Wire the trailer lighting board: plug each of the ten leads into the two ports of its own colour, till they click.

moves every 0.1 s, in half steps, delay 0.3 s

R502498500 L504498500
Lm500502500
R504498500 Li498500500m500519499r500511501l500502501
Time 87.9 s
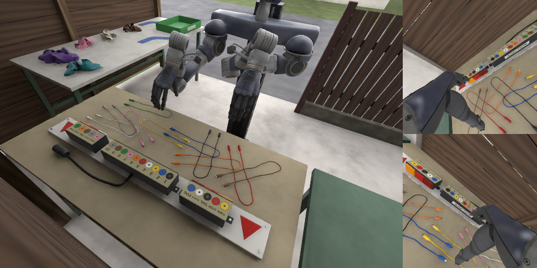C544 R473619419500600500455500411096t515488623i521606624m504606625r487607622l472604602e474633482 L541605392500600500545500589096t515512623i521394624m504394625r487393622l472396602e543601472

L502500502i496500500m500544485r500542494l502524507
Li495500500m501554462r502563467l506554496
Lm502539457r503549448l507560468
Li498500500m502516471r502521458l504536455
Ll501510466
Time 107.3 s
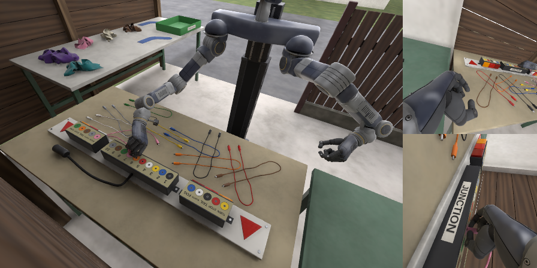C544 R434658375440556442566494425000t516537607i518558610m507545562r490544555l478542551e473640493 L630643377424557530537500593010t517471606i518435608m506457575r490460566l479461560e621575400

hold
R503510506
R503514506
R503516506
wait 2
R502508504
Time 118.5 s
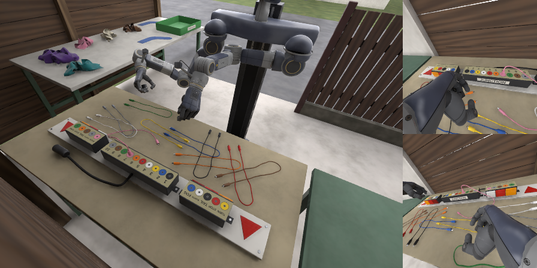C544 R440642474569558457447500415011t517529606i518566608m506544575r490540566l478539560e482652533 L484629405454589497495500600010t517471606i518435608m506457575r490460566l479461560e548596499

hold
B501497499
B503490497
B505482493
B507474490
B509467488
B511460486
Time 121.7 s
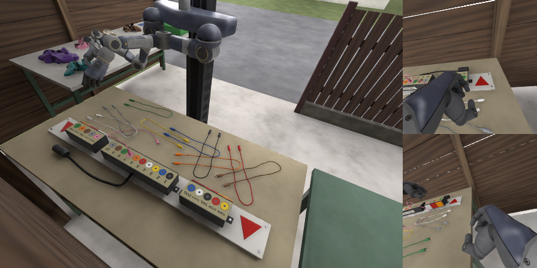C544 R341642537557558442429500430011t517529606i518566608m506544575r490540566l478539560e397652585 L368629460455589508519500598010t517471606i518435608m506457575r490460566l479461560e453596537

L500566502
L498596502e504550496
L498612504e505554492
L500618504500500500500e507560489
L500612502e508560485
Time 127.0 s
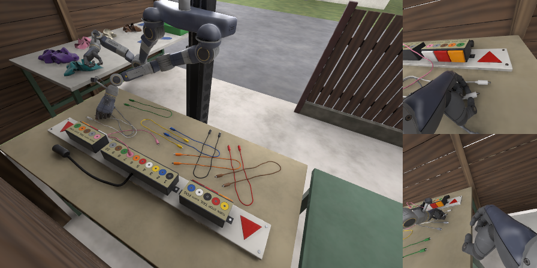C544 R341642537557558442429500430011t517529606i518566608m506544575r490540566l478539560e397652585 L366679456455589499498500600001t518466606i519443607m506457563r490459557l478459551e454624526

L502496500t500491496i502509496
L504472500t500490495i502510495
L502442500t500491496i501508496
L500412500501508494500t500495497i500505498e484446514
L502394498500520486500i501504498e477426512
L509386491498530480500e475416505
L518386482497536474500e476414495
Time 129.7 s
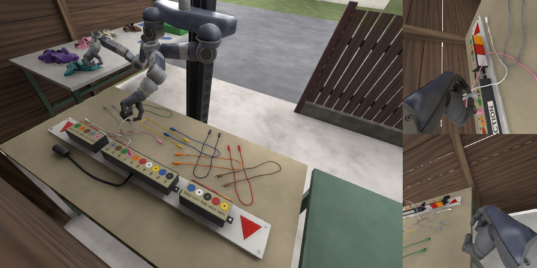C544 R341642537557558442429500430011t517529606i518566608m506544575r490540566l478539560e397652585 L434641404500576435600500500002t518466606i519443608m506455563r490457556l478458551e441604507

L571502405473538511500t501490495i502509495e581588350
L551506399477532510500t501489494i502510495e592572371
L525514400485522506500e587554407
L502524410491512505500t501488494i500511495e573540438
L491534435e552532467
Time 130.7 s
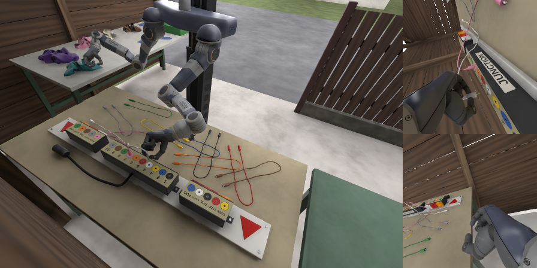C544 R342642537557558442429500430011t517529606i518566608m506544575r490540566l478539560e396652585 L456648361456546422587500451002t518466606i518444608m506455563r490457556l478458551e469634452

L502500500
L500506500499500506500
L500512502498500514500e510516505
L500514502498500516500e513522507
L500514500497500514500e513520507
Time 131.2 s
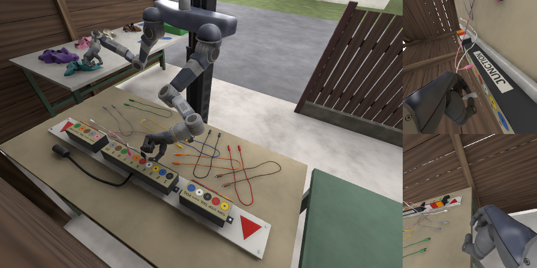C544 R342642537557558442429500430011t517529606i518566608m506544575r490540566l478539560e397652585 L456649361457545422588500452002t518466606i519444608m506455563r490457556l478458551e469634453

L502510500
L502508500500500504500
L502506502
L502506502
L502508502
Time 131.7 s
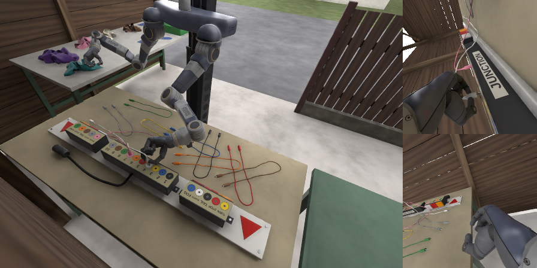C544 R342642537557558442429500430011t517529606i518566608m506544575r490540566l478539560e396652585 L455653361452539421587508452002t518466606i519444608m506455563r490457556l478458551e472639454

L502510500502500498500
L502512500513500491500t501493497i501507497
L500512500526502487500t502492496i501508496
L500510500532504483500t503491495i502509495
L502506498530504483500t503490495i502510495
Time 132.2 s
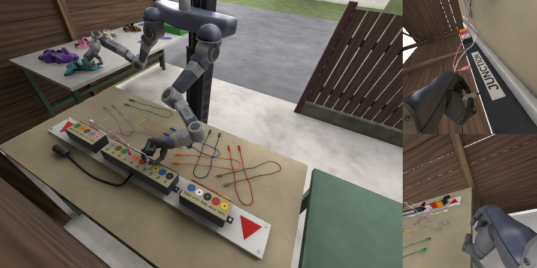C544 R342642537557558442429500430011t517529606i518566608m506544575r490540566l478539560e396652585 L455654361452539421587509452002t517466606i519443608m506455563r490457556l478458551e472639454

L504504502519502490500t503489494i502511494
Lt503488494
hold
Li503512493
Lt503485492i503515491
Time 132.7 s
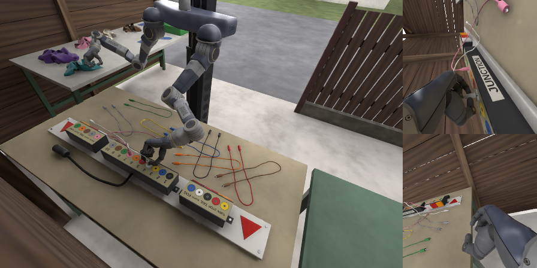C544 R342642537557558442429500430011t517529606i518566608m506544575r490540566l478539560e396652585 L455656361457561433587509452002t516466606i519444608m506455563r490457556l478458551e473635449

L502506502500500498500t504476485i505522484m500501501r499500501l500500501
L502508502t505472480i506525479
L504512500
L504516500t506472479i506526478m500500499r500499499
L504518502l501500499
L504518500
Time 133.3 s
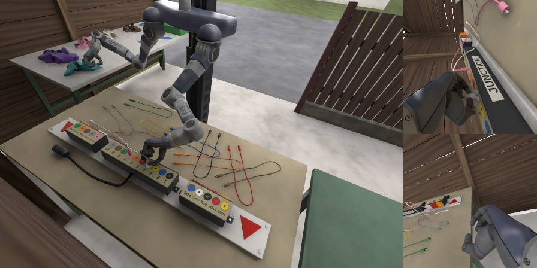C544 R342642537557558442429500430011t517529606i518566608m506544575r490540566l478539560e396652585 L455656361457561433587508452001t516465606i519444608m506455563r490457557l478458551e473635449

L504520500
L504522500
L502524500
hold
L502522500
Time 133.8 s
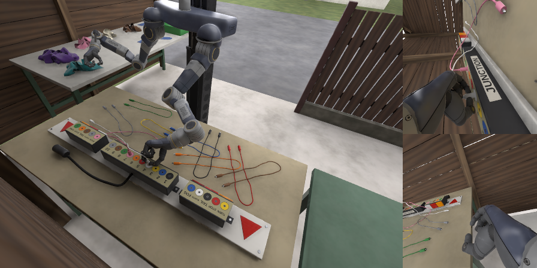C544 R342642538557558442429500430011t517529606i518566608m506544575r490540566l478539560e396652585 L456657361457560433587508452000t515464606i518443608m506455562r490457556l478458551e474636449

hold
L502520502
L502514502
L500506502
L500500502e492494501
L500496502
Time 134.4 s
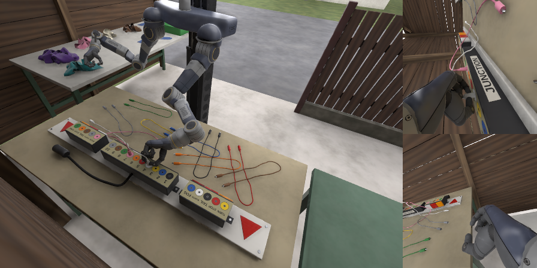C544 R342642537557558442429500430011t517529606i518566608m506544575r490540566l478539560e396652585 L456658361457560433587508452000t514464606i518443608m506455562r490457556l478458551e474636449

hold
hold
L500502502t506476483i506525481m500499499r500500499
L502508502m500499500
L502514502t506473481i506527479
L502520500t507472479i507527477
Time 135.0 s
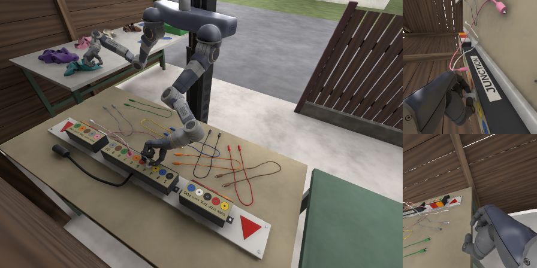C544 R342642537557558442429500430011t517529606i518566608m506544575r490540566l478539560e396652585 L456657361457561434587508452000t515464606i519443608m506455562r490457556l478458551e473635449

L502526500
L502530500
L502532500t507473480
hold
hold
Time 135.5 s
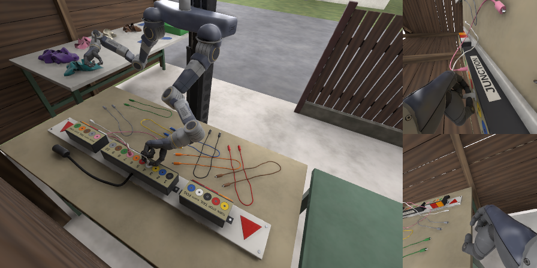C544 R342642538557558442429500430011t517529606i518566608m506544575r490540566l478539560e396652585 L456658361457560433587508452000t515464606i518443608m506454562r490457555l478458550e474636449

hold
L500516500
L500508502
L500502502
L498496502
hold
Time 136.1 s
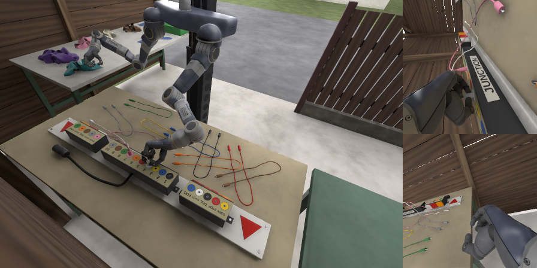C544 R342642538557558442429500430011t517529606i518566608m506544575r490540566l478539560e396652585 L456658361457561433587509452000t513463605i518443608m506454562r490457555l478458550e474636449

hold
hold
hold
Lt507475483i506525481m500501501r500500501l500500501
Lt505487493i503514490m500501505r500503503
Lt504501500i500498498m500500507r500502505l501502504
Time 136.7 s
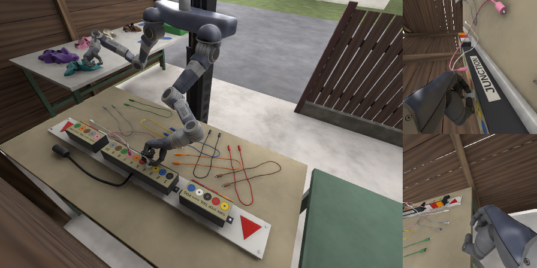C544 R342642537557558442429500430011t517529606i518566608m506544575r490540566l478539560e396652585 L456658361457561433587508452000t514464606i518443608m506454562r490457555l478458550e474636449

Lt503507501i499491499m500501510r500502506l501502505
L500500502t502508501i498490500r500501506
Lt502508501l500501502
Lt500503500i499498500m500500502r500500505l500500502
Lt500499500i500501500m500500502r500500505l500500502
L507490509r500499505
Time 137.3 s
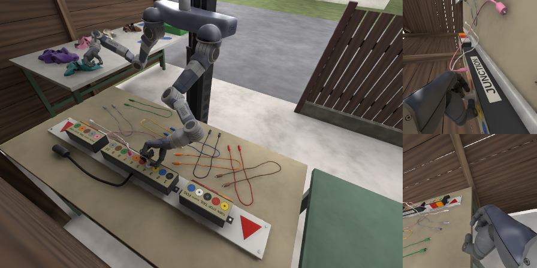C544 R342642537557558442429500430011t517529606i518566608m506544575r490540566l478539560e396652585 L455658362457561434587508452011t517471607i517434608m506457573r490460563l479460556e474636449

L517474526l500500502
L526448543r500499501e485496512
L531422552502498498500r500500498e479486510
L509420561506492497500m500500499r500500497e468486521
L474438574515482494500e452494549
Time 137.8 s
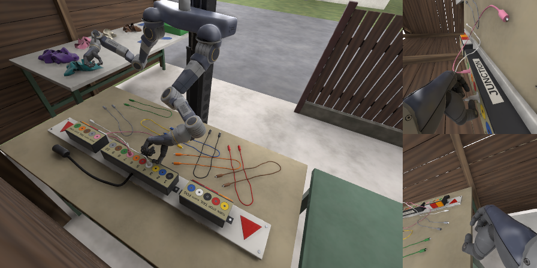C544 R341642537557558442429500430011t517529606i518566608m506544575r490540566l478539560e396652585 L457654365457561434587508452011t518472607i517434608m506457575r490460569l478461559e473636451

L437462578523474490500e443500576
L415486575528468487500e446502593
L408504570532466487500e453502598
L407512564533464492500e462496592
L411512559535460494500e469488583
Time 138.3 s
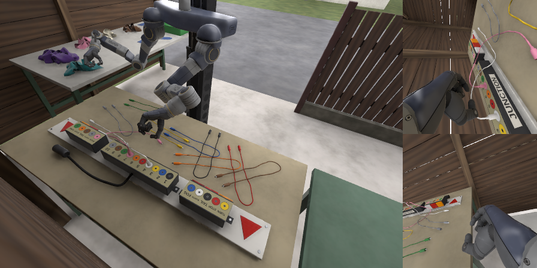C544 R342642537557558442429500430011t517529606i518566608m506544575r490540566l478539560e396652585 L451639384472572437594508467011t518472607i517434608m506457574r490459566l478461559e462634461

L413512557537460496500e472480571
L416512555538460500500e475476562
L420512554538460502500e478472554
L422512554538458504500e481470546
L422514554537458508500e483472542
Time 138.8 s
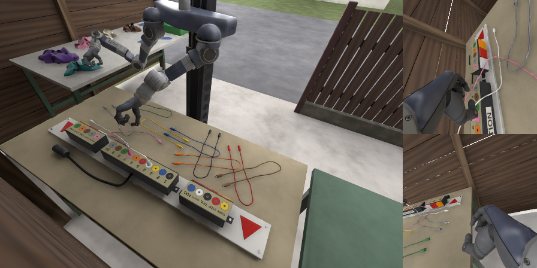C544 R341642537557558442429500430011t517529606i518566608m506544575r490540566l478539560e396652585 L427643401497591458600506504011t518472607i517434608m506457574r490459566l478461559e452632485

L422514554535460512500e486472539
L424514554535460514500
L424514554534458516500
L422516556532458520500
L419516558530460521500e500484540
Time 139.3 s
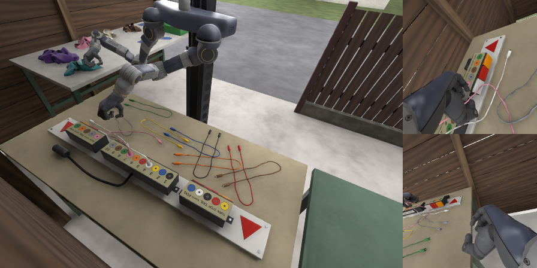C544 R341642537557558442429500430011t517529606i518566608m506544575r490540566l478539560e396652585 L405647417500600492590503543011t518472607i517434608m506457574r490459566l478461559e447624498

L419516562528462523500e501484542
L417520563525464525500e505492543
L416528565521466524500e510502539
L425542558518470522500e513510532
L441560546514476518500
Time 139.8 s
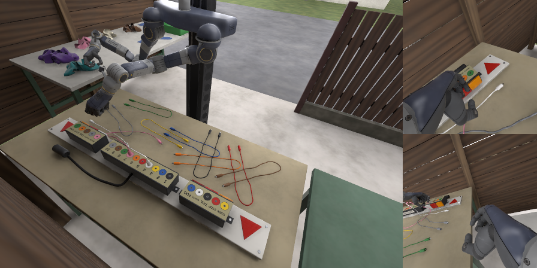C544 R341642537557558442429500430011t517529606i518566608m506544575r490540566l478539560e397652585 L381652434480596517568501573011t518472607i517434608m506457574r490459566l478461559e446620508

L463566530509484513500
L484562514
L498544504
L502518500
L504502500
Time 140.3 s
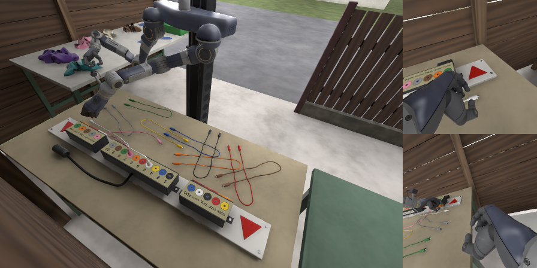C544 R341642537557558442429500430011t517529606i518566608m506544575r490540566l478539560e396652585 L364666447461589523551500586011t518472607i517434608m506457574r490459566l478461559e450623516

hold
hold
L499506492500510500500
L496514485500520500500
L496520483500526500500
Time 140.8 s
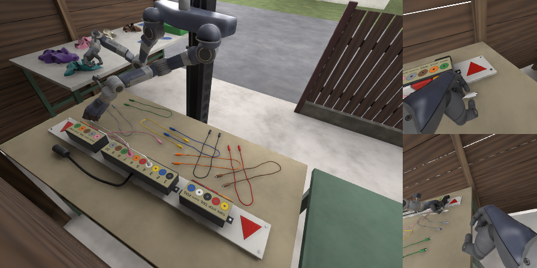C544 R341642537557558442429500430011t517529606i518566608m506544575r490540566l478539560e397652585 L364670447461589523550500586011t518472607i517434608m506457574r490459566l478461559e451626515

L498522486500526500500
L499524490500518500500
L501522494500510502500
L500518498
L502514498
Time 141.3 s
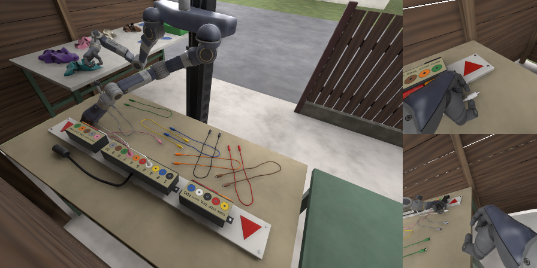C544 R341642537557558442429500430011t517529606i518566608m506544575r490540566l478539560e397652585 L363675444466589530566500575011t518472607i517434608m506457574r490459566l478461559e449627507

hold
hold
hold
Lt500495500i500504501
hold
